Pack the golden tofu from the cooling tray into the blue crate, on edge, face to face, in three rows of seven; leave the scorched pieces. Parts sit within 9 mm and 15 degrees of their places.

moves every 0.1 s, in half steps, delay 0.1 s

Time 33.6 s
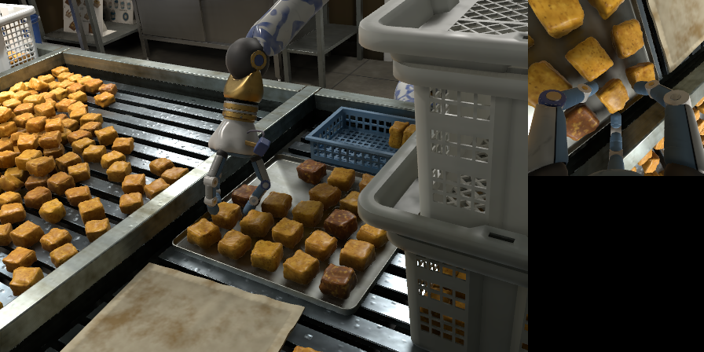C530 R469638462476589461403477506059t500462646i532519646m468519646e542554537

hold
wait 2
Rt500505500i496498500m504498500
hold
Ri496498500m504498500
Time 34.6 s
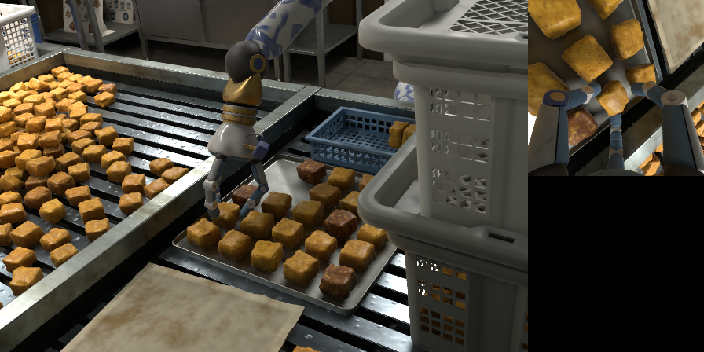C530 R469638462476589460403477506051t500467646i529516646m471517647e542554537

R503470504498494499500
R503450508494488499500
R508432511492484498500t500501500
R522430524489478499500
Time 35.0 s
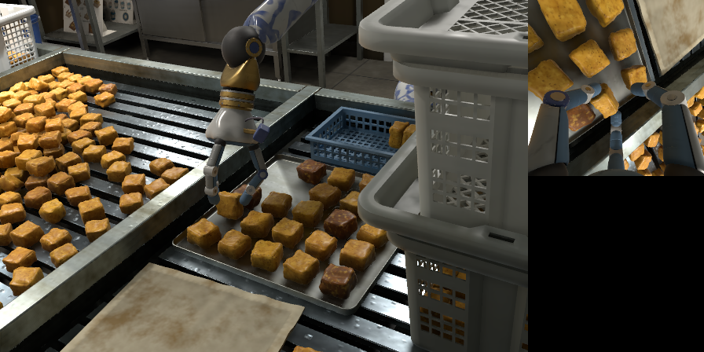C530 R470628463480587455403477499050t500467647i528517646m471517647e542550542

R546442542486466498500m502499500
R565458558484460497500
R576470563483458494500
R580480565482456491500t500502499i499499500m501498499
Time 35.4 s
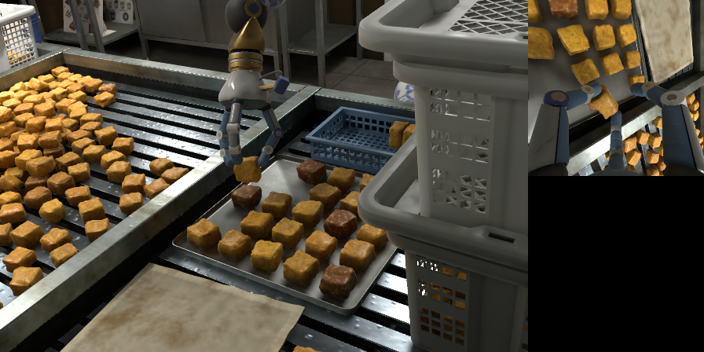C530 R483617474495581442406477476050t500467647i528517646m472517647e544537561

R579486567483456490500
R578492568485456486500
R579498567485456484500t500501500
R579504567484456483500
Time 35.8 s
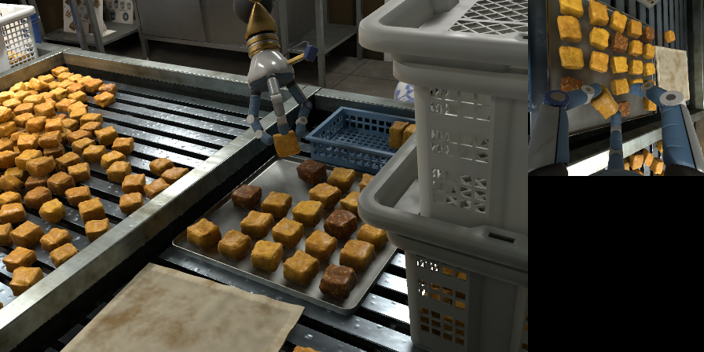C530 R501615489522572435416480449048t500468646i527516646m472517646e545534577

R579506567486456482500
R578506568487456481500m501499500e484514543
R579506567489456481500e482518538
R579504567492456480500
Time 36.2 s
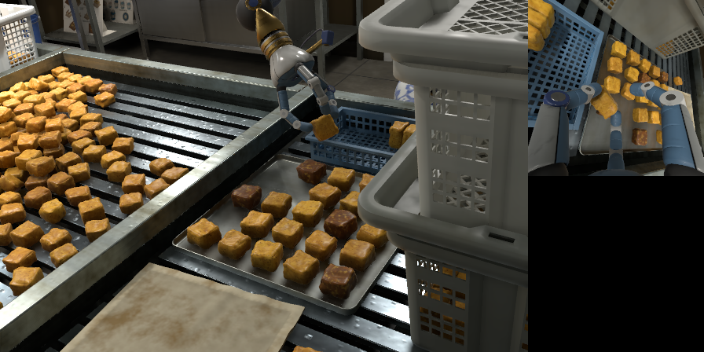C530 R520615503550561439434482427048t500468646i527516646m471517646e543536586

R580504565492456479500
R574506562494458480500
R565506553496464480500
R553504543499472484500
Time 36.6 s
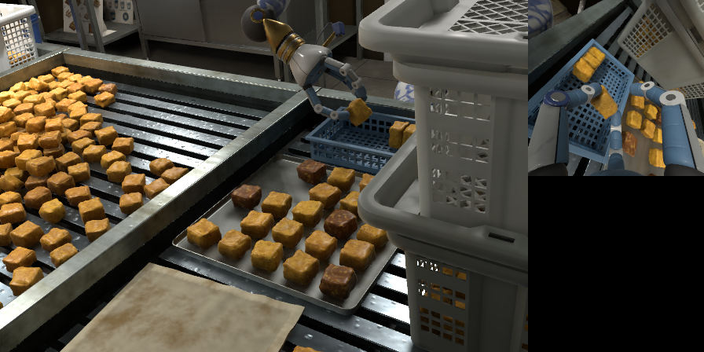C530 R536616517574549454455485412048t500468646i527516646m471517647e540538590

R540502532501478489500
R525502521502484492500
R511502510
hold
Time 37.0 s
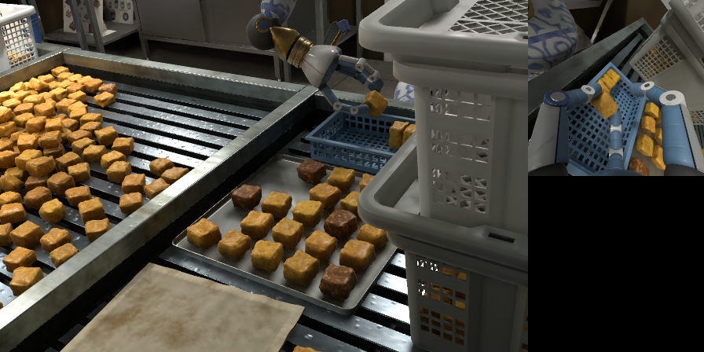C530 R543616522581545463465488407048t500468646i527516646m471517647e539539590

hold
hold
R504502495506494510500t500502499i499499499m503498499
R510504489516490523500t500503499i498499499m504498499
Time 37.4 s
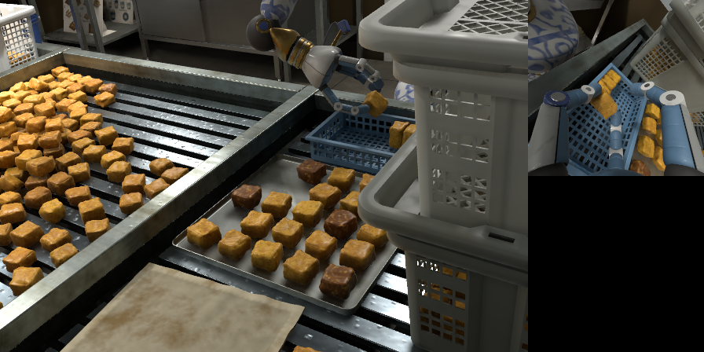C530 R543616522580551468468489406047t500468646i527515646m472516646e540538589

R514506485519490529500i498499500
R515508487520488532500
R515510487522486533500t500502500
R515514487524488534500m502497499
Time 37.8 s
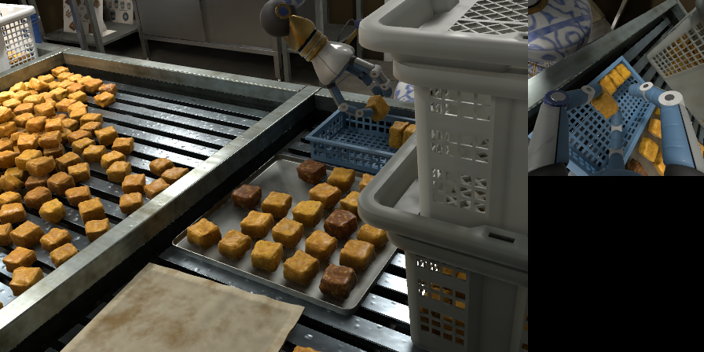C530 R546619519569570482478497403045t500469646i525515646m473517646e549530581

R515520487522488533500t500503500
R515526487520488532500
R514534489518490527500
R515540492514490522500
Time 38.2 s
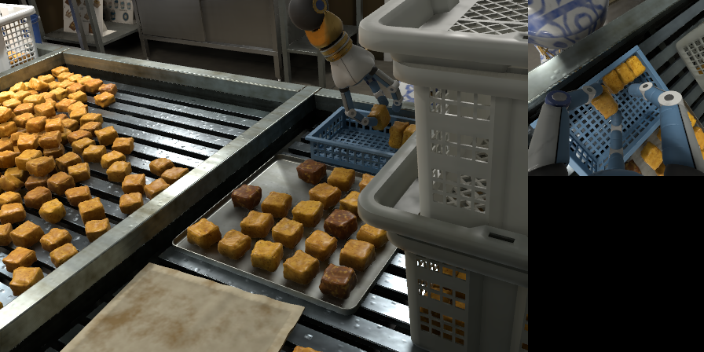C530 R549626517552585500486509401045t500469647i525514646m473517646e555527573

R512536494508494515500
R508526497504498506500
R503514499
hold
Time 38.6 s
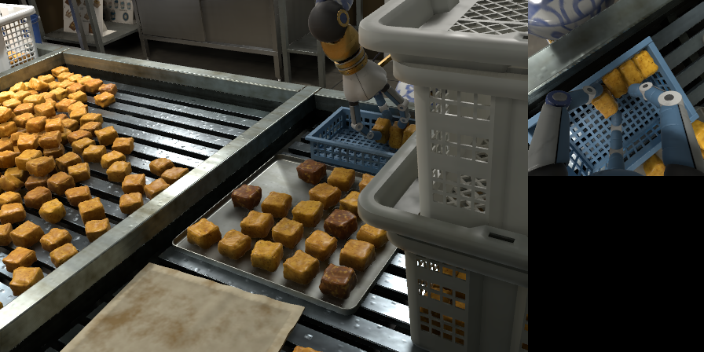C530 R550632517546589505488512401044t500470647i525514646m473516646e555527569

hold
R500496500503500499500i499500500
R502494501506500496500t500501500i499500500m501499500
R505494507509500495500t500499500i501500500m499500500
R506494512509498495500t500498500i502501500m499501500
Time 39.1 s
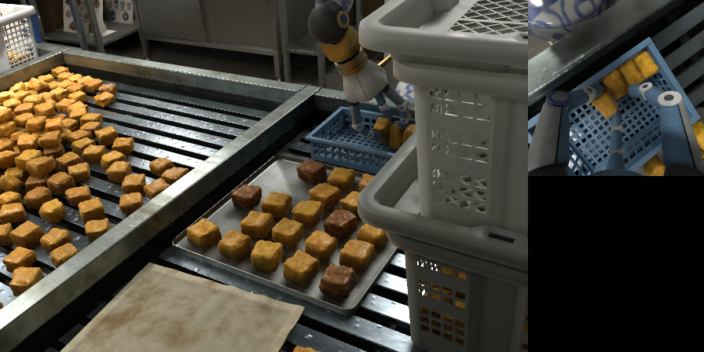C530 R551631517548588508489515402044t500469647i524514646m473517646e555528568

R507496512504498495500t500498500i503501500m498501500
R506498510t500497500i503502500m498501500
R503498504t500495500i505503500m496502500
R497492496500502500500t500495500i505503500m497501500
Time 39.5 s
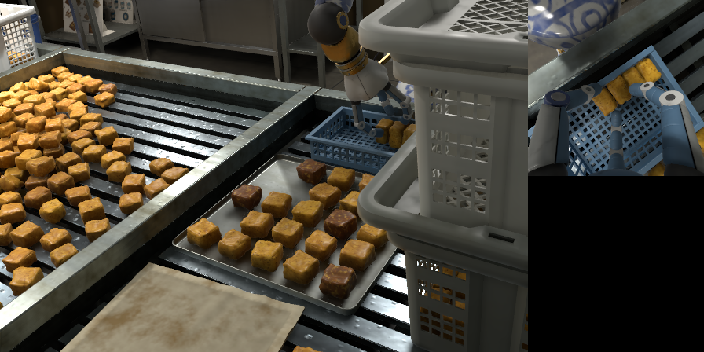C530 R552630519549586511490518402052t500466647i528516646m470518646e555527569

R492472494497508496500m497501500
R486456491492518494500i502501501
R469462476484528492500e496498527
R449474458478538490500
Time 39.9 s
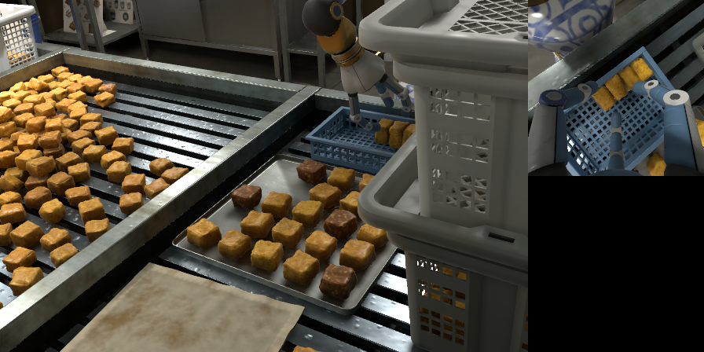C530 R550624517553585502481514403059t500462647i532518646m468519646e556526572

R436488449475544488500
R429496444472546489500
R428500441472546493500
R427502440474546499500
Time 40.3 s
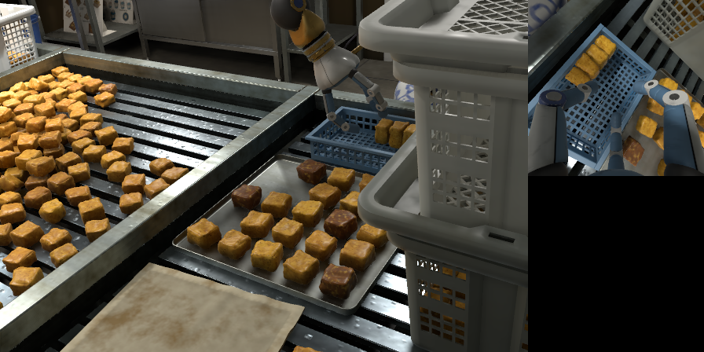C530 R535621504554578469450500413059t500462647i532518647m468519646e548531577

R426502438477546502500
R425502435480548506500
R425502431488548512500
R425502429495548515500
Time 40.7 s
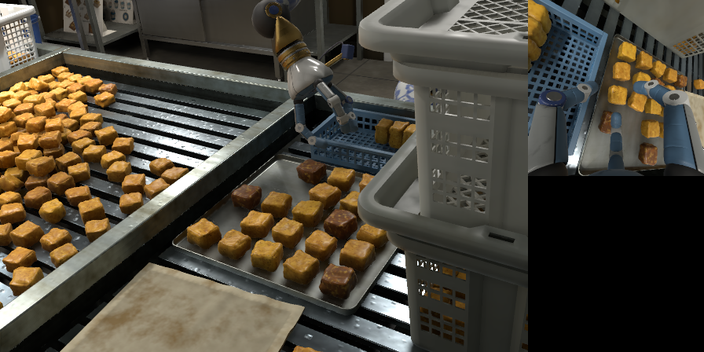C530 R518621490537572441424487437059t500462647i532518647m468519646e544534577

R426502427499548515500
R426504427504548515500
R429510426508548515500
R432516425513546515500
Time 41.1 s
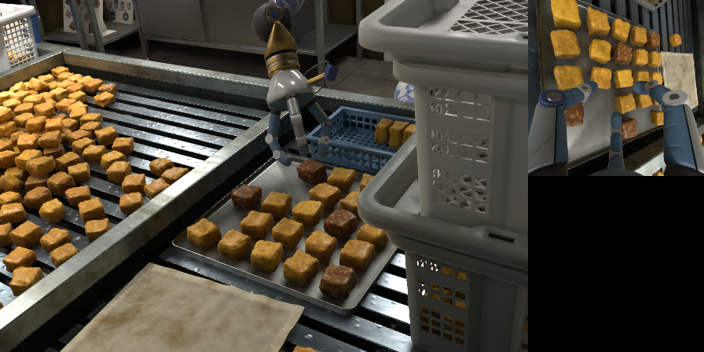C530 R501623474507576435408479466059t500462647i532518647m468519646e545536565

R434522429514542513500
R442526437515538511500
R453524449514532509500
R469516463510522507500
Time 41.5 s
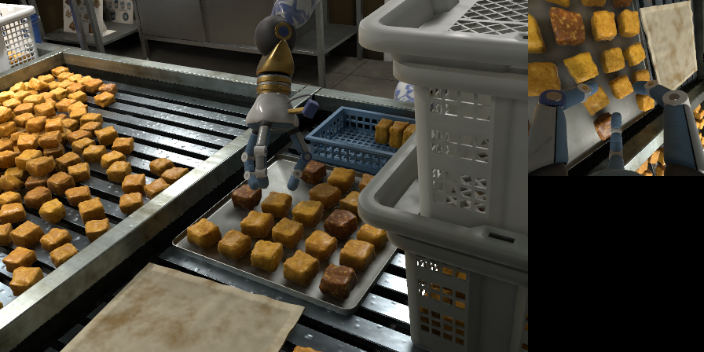C530 R486628460483582446404475491059t500462647i532518647m468519646e548542545

R484508481505512504500
hold
hold
hold
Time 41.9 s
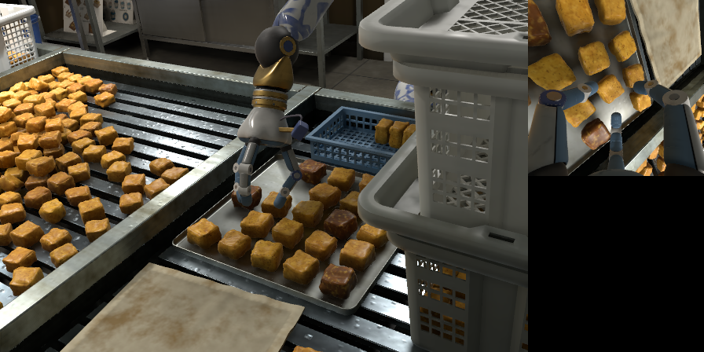C530 R483630456478584450404473498059t500462647i532518647m468519646e549543540

R499512497
R497524496
R496528494
R497526492
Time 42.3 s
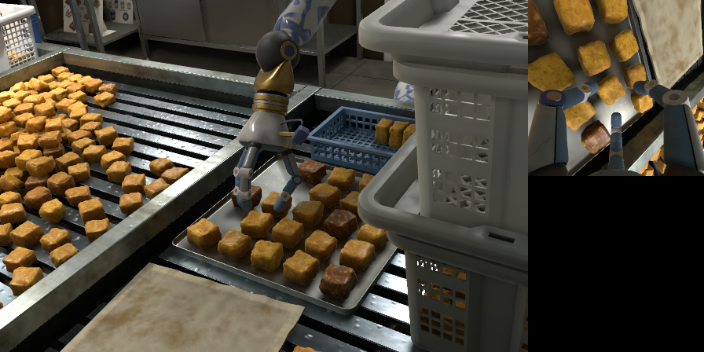C530 R483634456477584450404473498059t500462647i532518647m468519646e548546539

R496520489
R495514491
R496508494
hold
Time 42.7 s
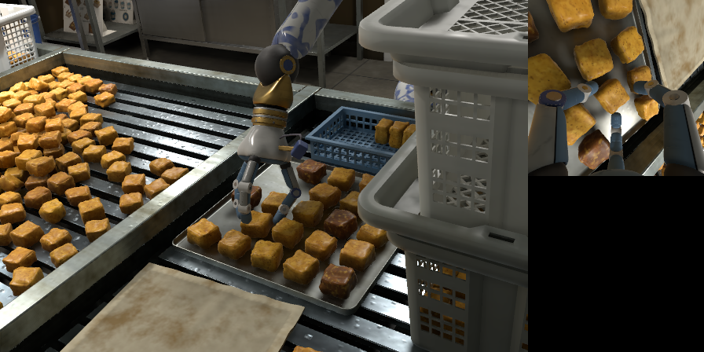C530 R482638454477584450404473498059t500462647i532518647m468519646e547548537

hold
hold
Rt500505500i495497500m504497500
hold
Rt500505500
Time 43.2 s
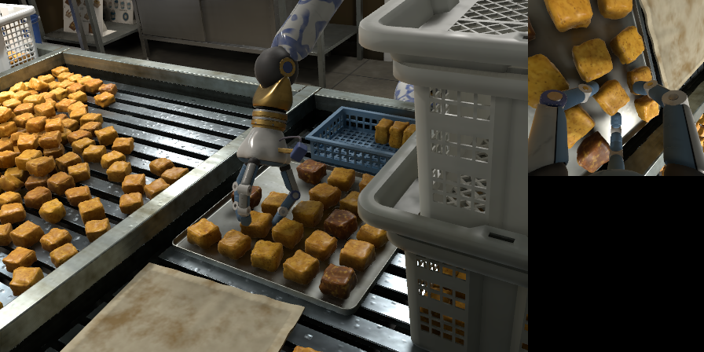C530 R482638453477584450404473498052t500466647i529517647m470517646e547549537

Rt500501500i498499499m501499500
Rt500501500
Rt500502500i498499500m502499500
R501490503
R502472505498496499500
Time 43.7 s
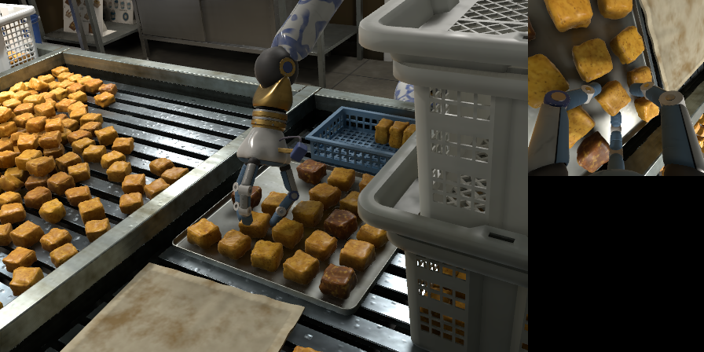C530 R482637454477584450404473498048t500467647i526515647m471517647e547548537

R503452508496492500500
R503434508494488499500
R516432523493480497500
R532440549489470495500
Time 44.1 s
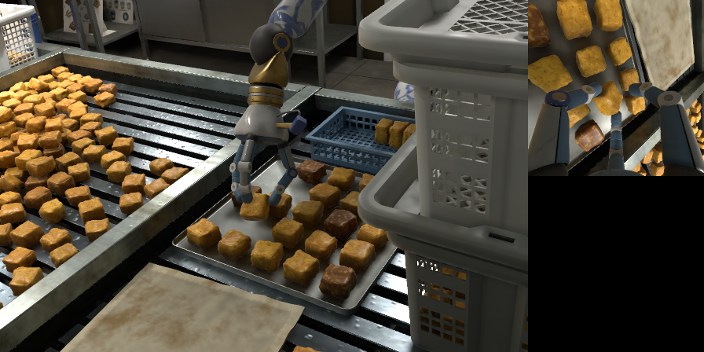C530 R484624456483581444404473489047t500468647i526515647m471517647e547542545

R545454568486462493500
R554468577484460492500
R557478580485458490500
R560484584485456489500
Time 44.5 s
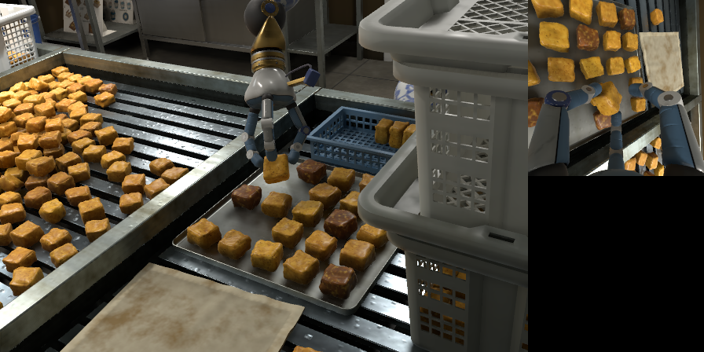C530 R495616472505575433410475465047t500468647i526515647m471517647e545535566

R559492581486458487500
R559498581489458486500e482508565
R558504583490458484500t500501499
R557506585491458482500
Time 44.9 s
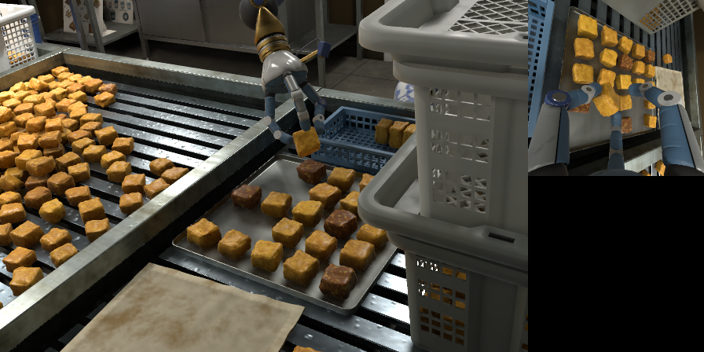C530 R509615490532566432422478441047t500468647i526515647m471517647e543535581

R559506581491458482500
R559506581492458480500
R558506583493458481500
R559506581496458480500
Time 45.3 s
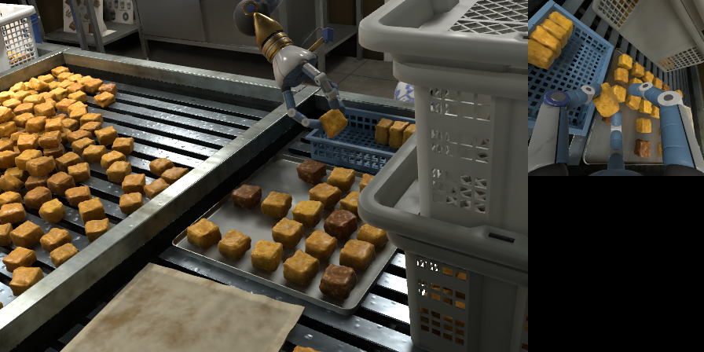C530 R523615508559556442440482422047t500468646i526515647m472517647e540538589

R555504575498460481500
R549504565499466484500
R539504552502472487500m501498499
R530504539503478490500
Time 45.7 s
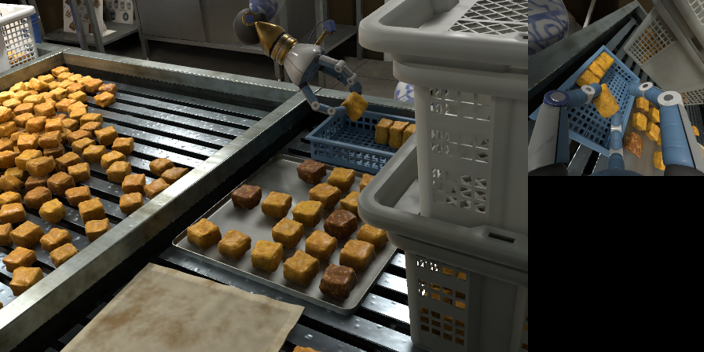C530 R534615523577547458460486410047t500468646i526515647m472517647e538540592

R519504525502486492500
R507500512
Rm501499500
R500500500500498500500
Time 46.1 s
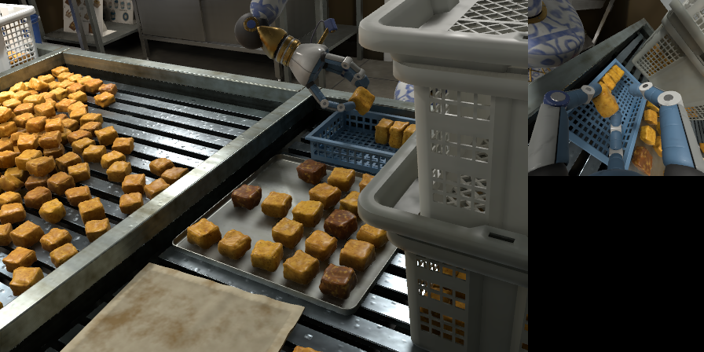C530 R536616527581545463465488407047t500468646i526515647m472516646e538541592

hold
R504502497504496506500t500502500i498499499m503498499
R507504495511492519500t500503500m504497499
R510504489518490527500i498499499
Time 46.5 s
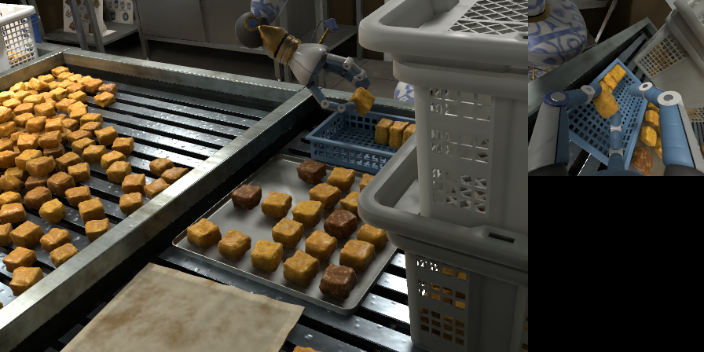C530 R537617526580551468469489406045t500468647i524514646m472516646e539539590

R511506487523488531500i498499499
R512510488524486534500t500503499
R514512489524486534500
R514518489522486533500
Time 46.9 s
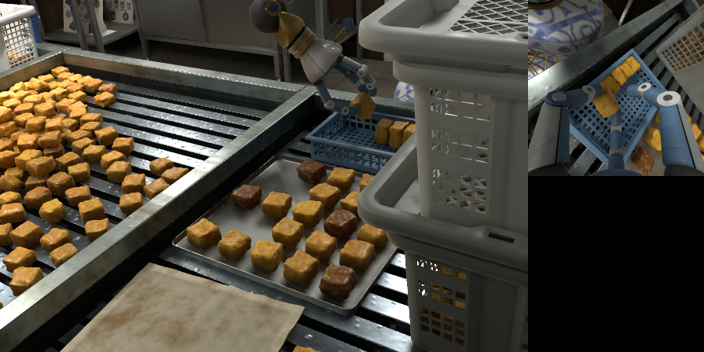C530 R540620524564576489481501402043t500469646i523513645m473516646e548531581

R514526489522486533500
R514532489520488532500
R514538489518488527500
R513538491515492520500
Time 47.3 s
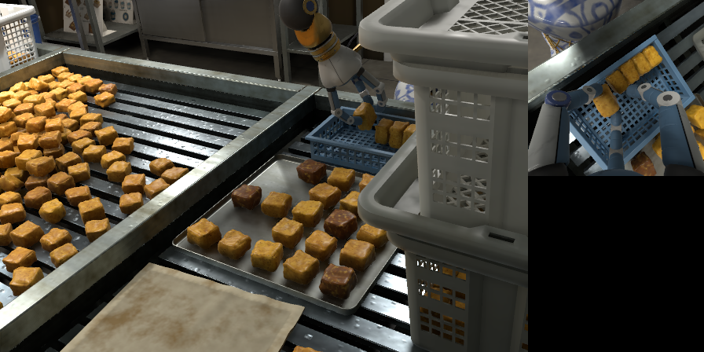C530 R542627522548587505489512401043t500469646i523513645m473516646e554527573

R512532493508494515500
R511518496505496509500
R505506498
hold
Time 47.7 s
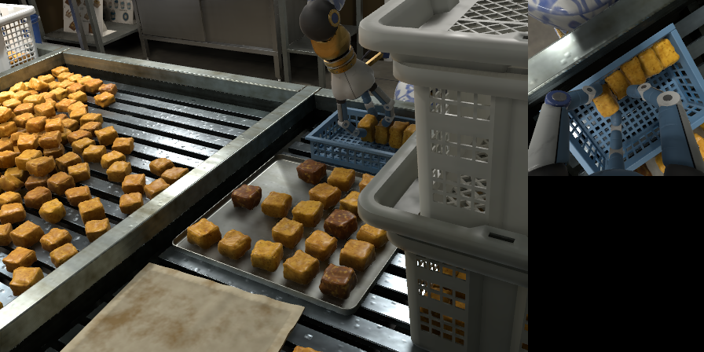C530 R544632522542590511491516402043t500469646i523513645m473516646e554527570

hold
R502498501503500499500t500501500m501498500
R502494501506500496500t500499500m500500501
R506494505507502495500i501500500m499501500
